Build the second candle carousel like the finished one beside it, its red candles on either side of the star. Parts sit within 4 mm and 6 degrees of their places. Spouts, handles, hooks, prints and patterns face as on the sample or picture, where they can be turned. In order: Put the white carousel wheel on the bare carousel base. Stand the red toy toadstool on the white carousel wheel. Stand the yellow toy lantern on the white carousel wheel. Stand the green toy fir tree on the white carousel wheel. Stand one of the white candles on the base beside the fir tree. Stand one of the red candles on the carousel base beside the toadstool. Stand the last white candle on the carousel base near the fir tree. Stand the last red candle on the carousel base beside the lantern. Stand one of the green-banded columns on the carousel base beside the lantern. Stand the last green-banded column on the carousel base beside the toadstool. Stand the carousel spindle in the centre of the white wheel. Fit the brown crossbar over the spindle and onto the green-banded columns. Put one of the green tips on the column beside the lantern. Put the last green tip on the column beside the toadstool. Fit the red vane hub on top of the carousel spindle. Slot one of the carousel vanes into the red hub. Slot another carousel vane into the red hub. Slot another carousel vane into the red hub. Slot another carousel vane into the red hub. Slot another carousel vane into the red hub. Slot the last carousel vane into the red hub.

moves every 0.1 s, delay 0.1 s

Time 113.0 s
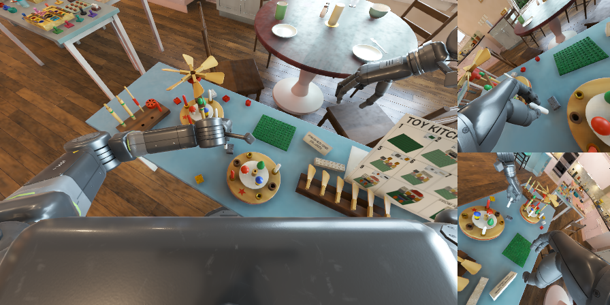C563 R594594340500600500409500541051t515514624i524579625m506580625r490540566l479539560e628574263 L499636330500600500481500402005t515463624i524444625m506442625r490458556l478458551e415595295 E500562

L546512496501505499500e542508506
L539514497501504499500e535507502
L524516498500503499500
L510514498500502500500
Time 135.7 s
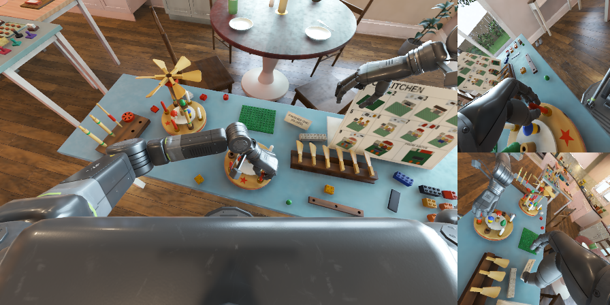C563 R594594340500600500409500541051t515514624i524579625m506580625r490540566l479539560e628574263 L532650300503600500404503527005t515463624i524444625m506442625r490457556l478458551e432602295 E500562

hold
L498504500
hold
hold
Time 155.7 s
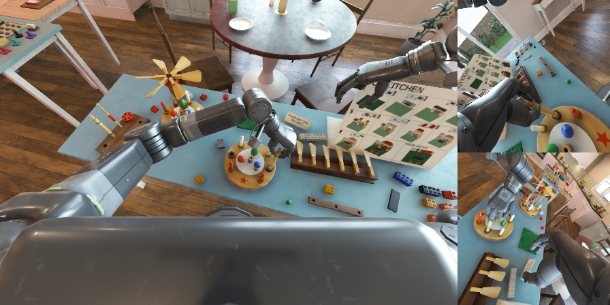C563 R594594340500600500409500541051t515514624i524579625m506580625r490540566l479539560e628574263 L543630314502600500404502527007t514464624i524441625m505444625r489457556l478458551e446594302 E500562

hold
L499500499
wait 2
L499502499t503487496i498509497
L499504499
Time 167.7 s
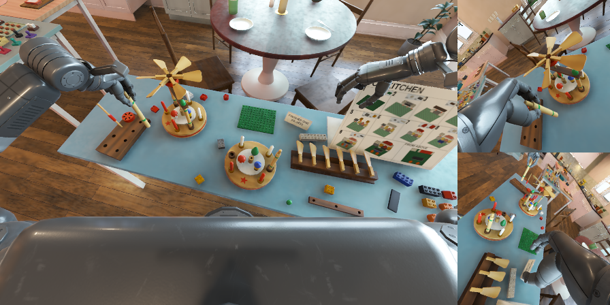C563 R594594340500600500409500541051t515514624i524579625m506580625r490540566l479539560e628574263 L421600345500600500507500400008t515463624i524441625m506441625r490458556l478458551e371570263 E500562

L554506488500512499500
L553508489499512499500
L553508489500511500500
L553510489500511500500
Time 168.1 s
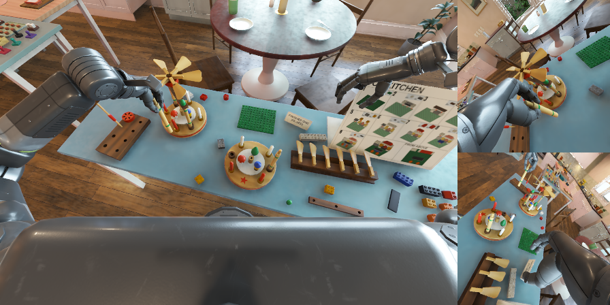C563 R594594340500600500409500541051t515514624i524579625m506580625r490540566l479539560e628574263 L443602340500600500490500400008t515463624i524441625m506441625r490458556l478458551e378577273 E500562

L552511489500511499500
L552513489500511499500
L551513489500511500500
L551515489500511500500
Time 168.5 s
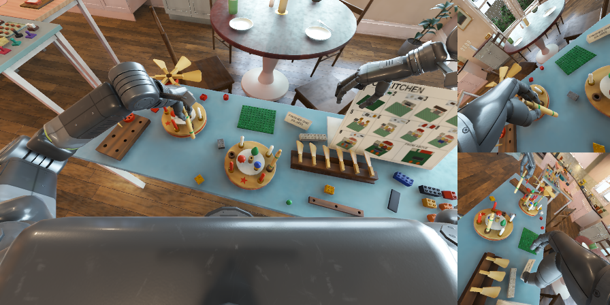C563 R594594340500600500409500541051t515514624i524579625m506580625r490540566l479539560e628574263 L466607336500600500474500403008t515463624i524441625m506441625r490458556l478458551e390585283 E500562

L550516489500510500500e533514518
L550519489500510499500e534513515
L547520490500510499500
L540521490500509499500
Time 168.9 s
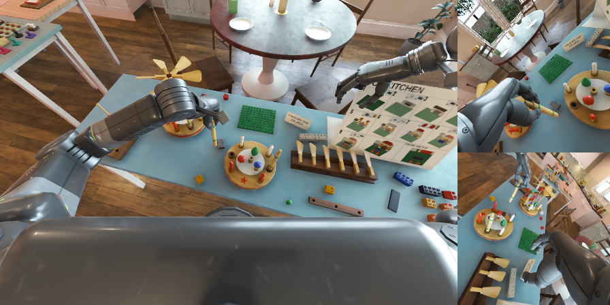C563 R594594340500600500409500541051t515514624i524579625m506580625r490540566l479539560e628574263 L488615332500600499460499408008t515463624i524441625m506441625r490458556l478458551e404592291 E500562

L533521491500508500500
L520519495501505500500
L509516498501503499500
L501510498
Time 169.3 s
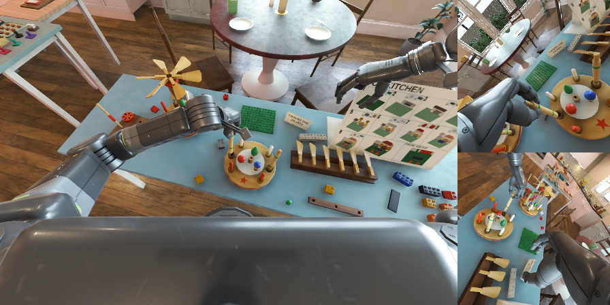C563 R594594340500600500409500541051t515514624i524579625m506580625r490540566l479539560e628574263 L502624329500600499450499413008t515463624i524441625m506441625r490458556l478458551e414597293 E500562

L499505499
L499501499
hold
L499499499
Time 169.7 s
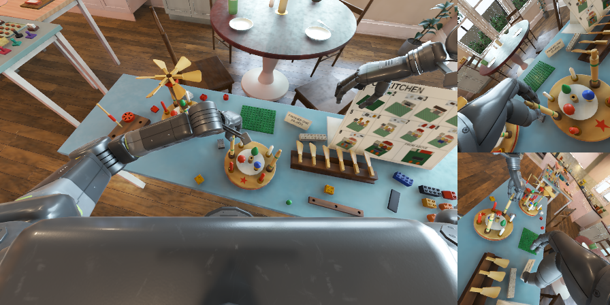C563 R594594340500600500409500541051t515514624i524579625m506580625r490540566l479539560e628574263 L503627329500600500449500414008t515463624i524441625m506441625r490458556l478458551e414598292 E500562

hold
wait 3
L498500499
hold
L498499499
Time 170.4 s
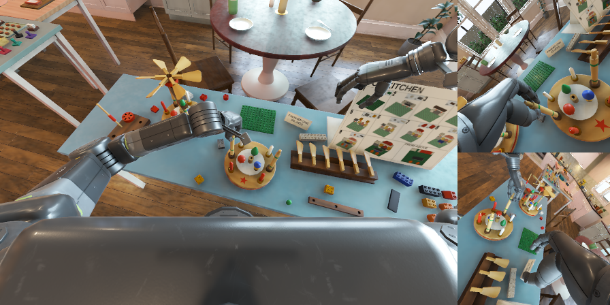C563 R594594340500600500409500541051t515514624i524579625m506580625r490540566l479539560e628574263 L502627329501600500449500414008t515463624i524441625m506441625r490458556l478458551e414598292 E500562

hold
hold
Lt499488496i499507498r499499499
hold
hold
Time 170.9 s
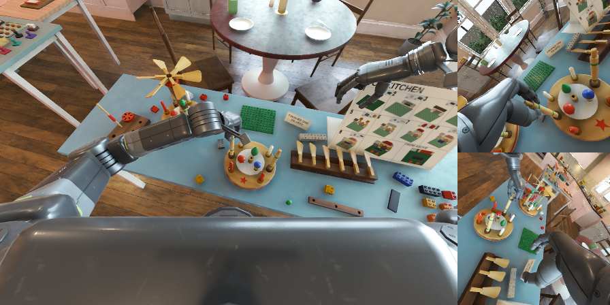C563 R594594340500600500409500541051t515514624i524579625m506580625r490540566l479539560e628574263 L502627329501600500449500414008t515463624i524441625m506441625r490458556l478458551e414598291 E500562

L499500499501500501500
L499500498502500501500
L499501498
L499502498
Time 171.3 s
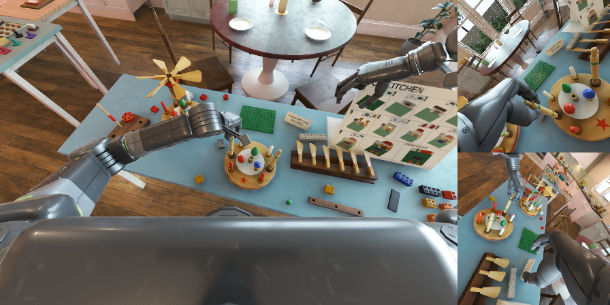C563 R594594340500600500409500541051t515514624i524579625m506580625r490540566l479539560e628574263 L502627328500600501449501414008t514464624i524442625m506441625r490457556l478458551e414599291 E500562

L499503499
L499503499
L499504499
L499504499
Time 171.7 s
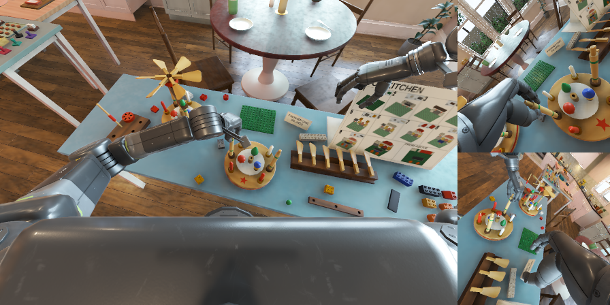C563 R594594340500600500409500541051t515514624i524579625m506580625r490540566l479539560e628574263 L502629328500600501449501414008t514464624i524442625m506441625r490457556l478458551e414599291 E500562

L498503499
L498503499
L499503499
L499503500
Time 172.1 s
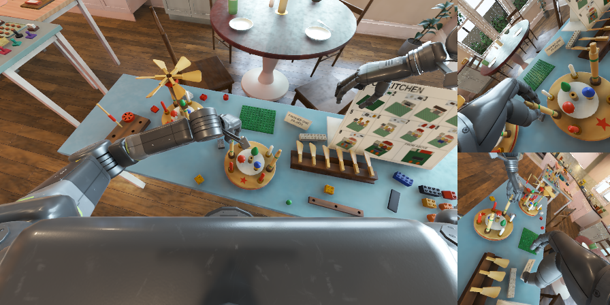C563 R594594340500600500409500541051t515514624i524579625m506580625r490540566l479539560e628574263 L502630328500600502449501414008t514464624i524442625m506441625r490457556l478458551e413600290 E500562

L499502500
hold
L499500499
hold
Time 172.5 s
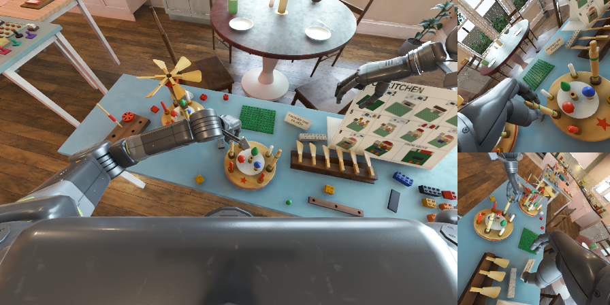C563 R594594340500600500409500541051t515514624i524579625m506580625r490540566l479539560e628574263 L502631328500600501449501414008t514464624i524442625m506441625r490457556l478458551e413600290 E500562

hold
L499501499
L499503499t501488496m500508497
L499505499
L499505499
L499505499
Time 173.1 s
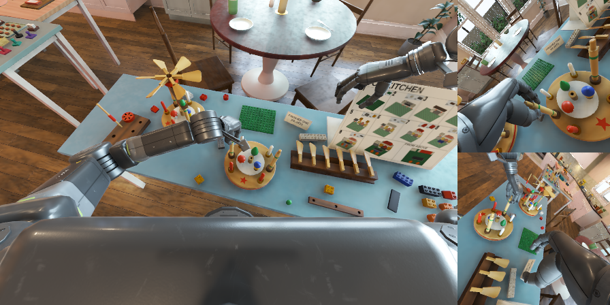C563 R594594340500600500409500541051t515514624i524579625m506580625r490540566l479539560e628574263 L502633328500600501449501414008t515464624i524442625m506441625r490457556l478458551e413601289 E500562

L499505499
hold
hold
hold
L499501500
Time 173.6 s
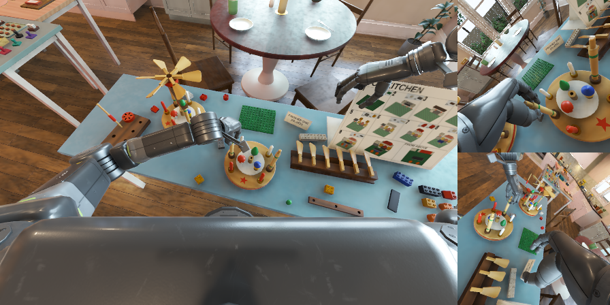C563 R594594340500600500409500541051t515514624i524579625m506580625r490540566l479539560e628574263 L502634328500600502449501414008t515464624i524442625m506441625r490457556l478458551e413601289 E500562

L500501500t501491497i498505498m500506497
L500500500t500497499i499502499m500502499
Lt500501500i500499500m500499500
Li501499500m500498500
Lt500501500i500498500m500498500
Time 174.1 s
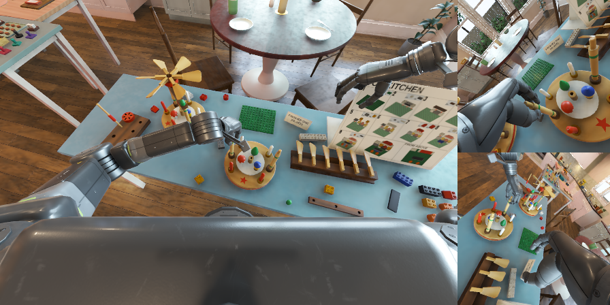C563 R594594340500600500409500541051t515514624i524579625m506580625r490540566l479539560e628574263 L502634328500600502449501414010t515466624i524441625m506440625r490457556l478458551e414601289 E500562

Lt500502500i500497500m500497500
Lt500506500i500494500m500494500r500501501l500501501
Lt500510500i500490500m500490500r500501502l500500503
Li500493500m500493500r500502506l500501504
Lr500501504l501502506
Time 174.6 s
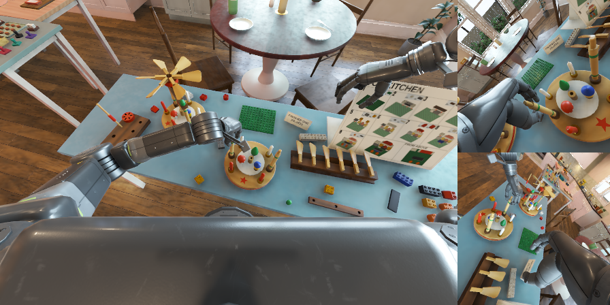C563 R594594340500600500409500541051t515514624i524579625m506580625r490540566l479539560e628574263 L502634328499600501449501414023t515471624i524434625m506433625r490458557l478459552e414601289 E500562

hold
L499496499r501502503l501500502
L499486499r501502503l501500502
L499473500t500499500i500501500m500501500r500500504e501489511
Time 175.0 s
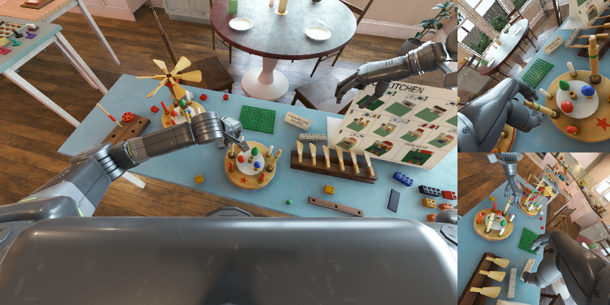C563 R594594340500600500409500541051t515514624i524579625m506580625r490540566l479539560e628574263 L502633328499600501449501414032t515476624i524430625m506430625r490460562l478460558e414601289 E500562

L498459500r500500502e502483516
L494451502500499500500r500499501e502480517
L481452506500497500500r500499501e492479512
L467459510500495500500e480479505
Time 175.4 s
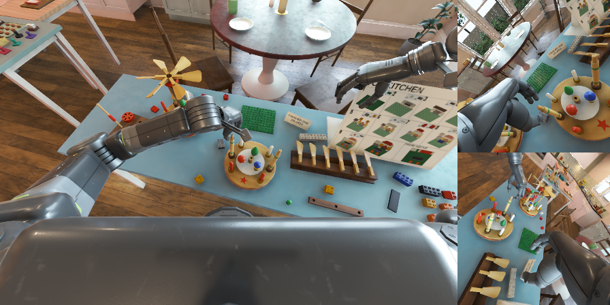C563 R594594340500600500409500541051t515514624i524579625m506580625r490540566l479539560e628574263 L501619329500600502449501414030t515475624i524431625m506430625r490461565l479460559e414595294 E500562

L455467513500494500500e470480498
L449473515500495500500
L446479517499495500500
L446483518500495500500
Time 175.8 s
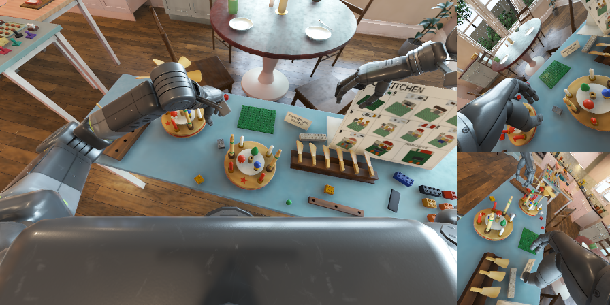C563 R594594340500600500409500541051t515514624i524579625m506580625r490540566l479539560e628574263 L485604334500600502456501410030t515475624i524431625m506430625r490460566l479460559e403586294 E500562

L446487517500494500500
L446489516500494500500
L444491517500495500500
L443493517500495500500
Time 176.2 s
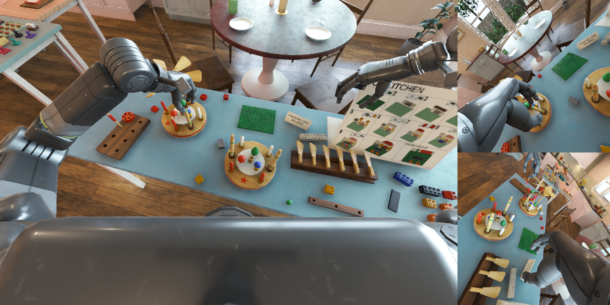C563 R594594340500600500409500541051t515514624i524579625m506580625r490540566l479539560e628574263 L463598341500600501463501407030t515475624i524431625m506430625r490460566l479460559e388580285 E500562

L443495517500495500500
L444496517500495500500
L443497517500494500500
L443498516500494500500
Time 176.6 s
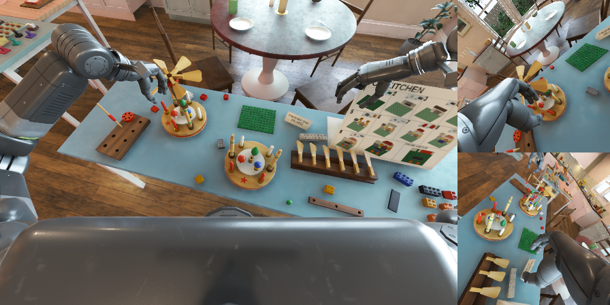C563 R594594340500600500409500541051t515514624i524579625m506580625r490540566l479539560e628574263 L439596349500600501470501405030t515475624i524431625m506430625r490460566l479460559e378575274 E500562

L443500516500495500500e486488481
L445501515500495500500e489488485
L445503515500494501500
L444505515500494501500
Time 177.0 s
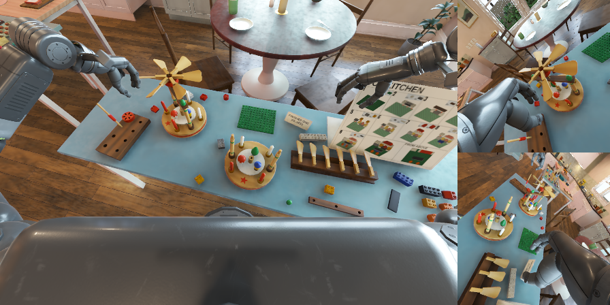C563 R594594340500600500409500541051t515514624i524579625m506580625r490540566l479539560e628574263 L416596356500600500477501403030t515475624i524431625m506430625r490460566l479460559e372570267 E500562

L443507515500495500500
L444509515500495500500
L445512514500495500500
L447515514501495500500
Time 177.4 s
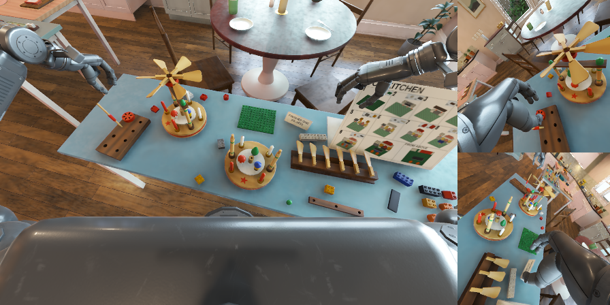C563 R594594340500600500409500541051t515514624i524579625m506580625r490540566l479539560e629574263 L392599362500600500485500401030t515475624i524431625m506430625r490460566l479460559e371569264 E500562

L449520513501494501500
L452524512500494501500
L460529510500495501500
L471532508500496500500
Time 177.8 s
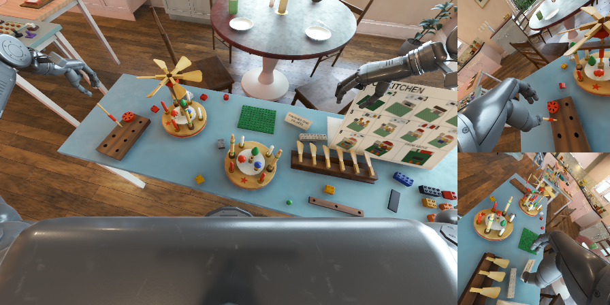C563 R594594340500600500409500541051t515514624i524579625m506580625r490540566l479539560e629574263 L370608368500600500493500400030t515475624i524431625m506430625r490460566l479460559e373571267 E500562

L485528504
L495520501501498501500
L500512499
L500505499
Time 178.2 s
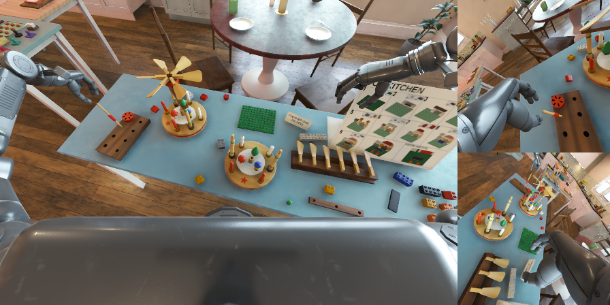C563 R594594340500600500409500541051t515514624i524579625m506580625r490540566l479539560e629574263 L362620370500600500497500400030t515475624i524431625m506430625r490460566l479460559e376574270 E500562

L501501499
hold
L500499499
hold
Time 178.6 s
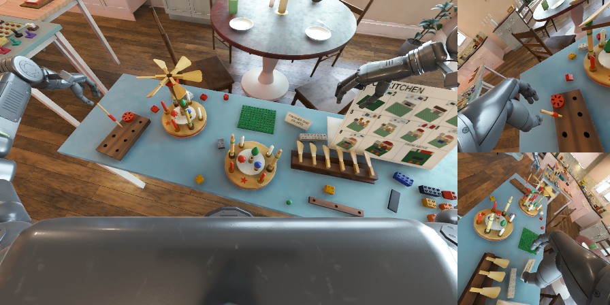C563 R594594340500600500409500541051t515514624i524579625m506580625r490540566l479539560e629574263 L362622370500600500498500400030t515475624i524431625m506430625r490460566l479460559e376575270 E500562

hold
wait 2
L501499499
L502499499
hold
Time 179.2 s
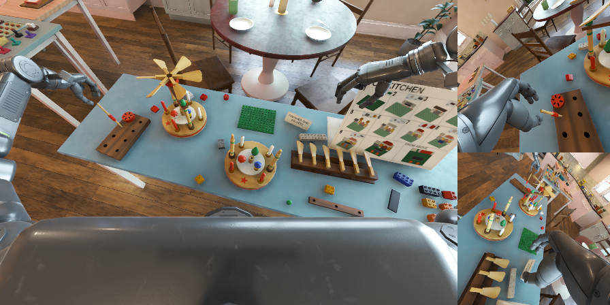C563 R594594340500600500409500541051t515514624i524579625m506580625r490540566l479539560e629574263 L362622370500600500498500400030t515475624i524431625m506430625r490460566l479460559e376575270 E500562

hold
hold
L501511499
L501523498
L501531498
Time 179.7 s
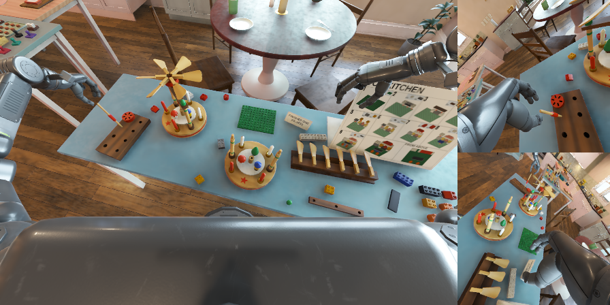C563 R594594340500600500409500541051t515514624i524579625m506580625r490540566l479539560e629574263 L362623370500600501498501400030t515475624i524431625m506430625r490460566l479460559e376576270 E500562

L500530499
L500529500500500500500e506508505
L500529500
L500529500
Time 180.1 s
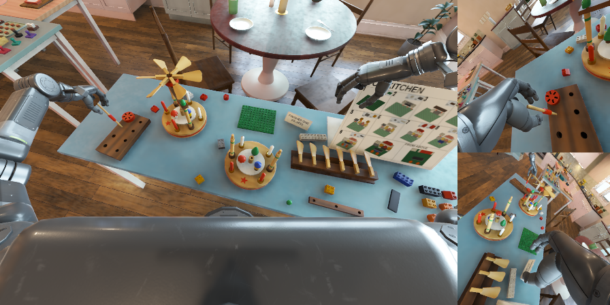C563 R594594340500600500409500541051t515514624i524579625m506580625r490540566l479539560e629574263 L363636370500600500498500400030t515475624i524431625m506430625r490460566l479460559e378580271 E500562

L500529498t500497500i500501500m500502500
L500518499t500495500i500504500m500504500
L500508499m500504500
L500501499t500496500i500504500m500504500
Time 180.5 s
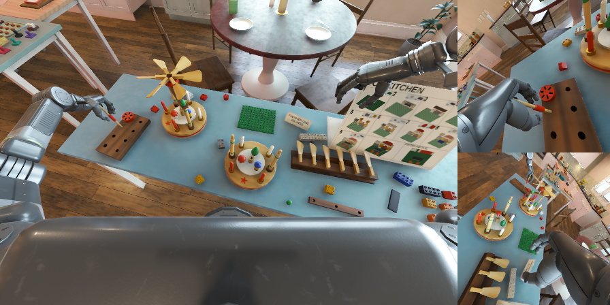C563 R594594340500600500409500541051t515514624i524579625m506580625r490540566l479539560e629574263 L362647370500600500498500400026t515473624i524433625m506432625r490460566l479460559e382584273 E500562

Lt500496500i500504500m500504500
Lt500496500i500504500m500504500
Lt500496500i500504500m500504500
Lt500496500i499504500m500504500
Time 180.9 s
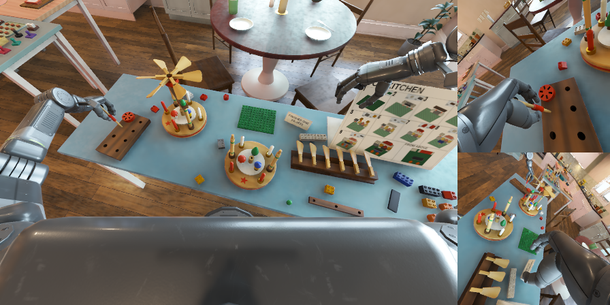C563 R594594340500600500409500541051t515514624i524579625m506580625r490540566l479539560e629574263 L362648370500600500498500400015t515468624i524438625m506438625r490460566l479460559e382584273 E500562

Lt500496500i499504500m500504500
Lt500496500i500504500m500505500
Lt500501500i500504500m500499500
L500497499t500496499i500501500m500501499
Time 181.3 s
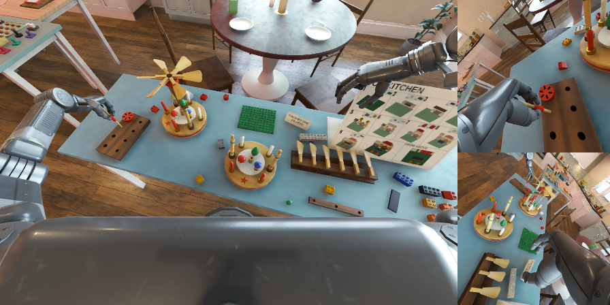C563 R594594340500600500409500541051t515514624i524579625m506580625r490540566l479539560e629574263 L362648370500600500498500400009t515465625i524442625m506441626r490460566l479460559e382584273 E500562

L500487499t501491497i499501499m500503498r500500498l500500499
L502475498500501500500t501490497i499502499r500500497l500500497
L509463493500506500500m500504498
L518458487500511500500i499504499m499505499r500500497l501500498
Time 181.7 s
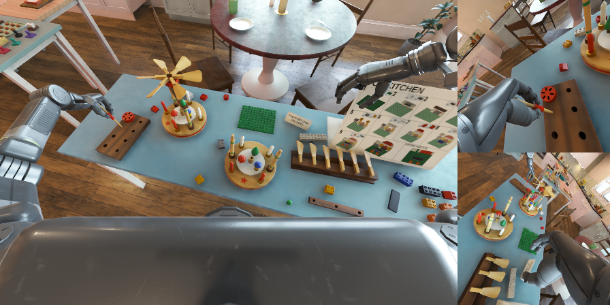C563 R594594340500600500409500541051t515514624i524579625m506580625r490540566l479539560e629574263 L363643369500600500497500400007t515463624i524442625m507441625r490460564l479460558e380583271 E500562

L529462479499514500500i499505498m499505498r500500497l501499498
L539468472499515500500t501491497l501499498
L545475469499516500500t501490497i499505498m500505498r500500497l500500498
L548479468499516499500t501489496i499505498m500505498l500500498e485482476
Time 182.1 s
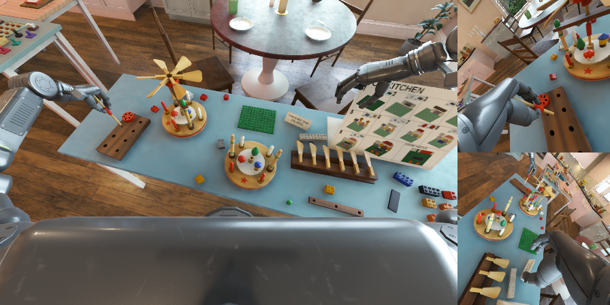C563 R594594340500600500409500541051t515514624i524579625m506580625r490540566l479539560e629574263 L374628362499600500479499402006t515463624i523443625m506442625r491460561l479460555e373577262 E500562

L548484469499515499500r500500497l500500498
L549486470499515499500l500499498
L551488471499515499500t500490497r499499498
L551490472499515499500
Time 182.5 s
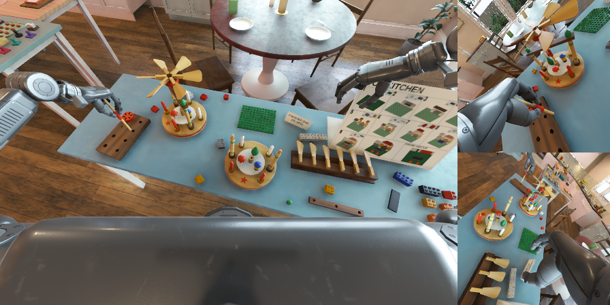C563 R594594340500600500409500541051t515514624i524579625m506580625r490540566l479539560e629574263 L394620350498600499458499409006t515463624i523443625m506442625r491460558l479459552e368570253 E500562

L553491473499516500500
L553492475499515500500r500498499l500499499
L554493477499514499500
L554494478499514499500
